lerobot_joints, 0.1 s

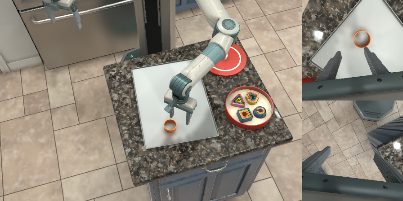R joints 103 50 -84 126 106 -98 78, 469 -230 235, 0 0 -100, 0 100 0, 128. L joints 82 45 -79 68 -97 93 14, 722 417 81, -1 0 -100, -16 -99 1, 67. Torso joints 768. Base. Camera 1483 633 1481, -49 -22 -84, -33 94 -6
{"right_j1.pos": 102.8, "right_j2.pos": 50.1, "right_j3.pos": -83.6, "right_j4.pos": 126.0, "right_j5.pos": 106.2, "right_j6.pos": -98.1, "right_j7.pos": 77.5, "right_grip.pos": 100, "left_j1.pos": 82.3, "left_j2.pos": 44.7, "left_j3.pos": -79.3, "left_j4.pos": 68.1, "left_j5.pos": -96.8, "left_j6.pos": 92.8, "left_j7.pos": 13.7, "left_grip.pos": 52, "t1.pos": 767.9, "forward.pos": 0.0, "left.pos": 0.0, "turn_left.pos": 0.0}

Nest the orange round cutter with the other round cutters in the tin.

{"right_j1.pos": 102.9, "right_j2.pos": 50.1, "right_j3.pos": -83.6, "right_j4.pos": 126.0, "right_j5.pos": 106.2, "right_j6.pos": -98.1, "right_j7.pos": 77.6, "right_grip.pos": 100, "left_j1.pos": 81.1, "left_j2.pos": 40.2, "left_j3.pos": -79.9, "left_j4.pos": 65.3, "left_j5.pos": -97.7, "left_j6.pos": 90.8, "left_j7.pos": 15.4, "left_grip.pos": 52, "t1.pos": 767.9, "forward.pos": 0.0, "left.pos": 0.0, "turn_left.pos": 0.0}
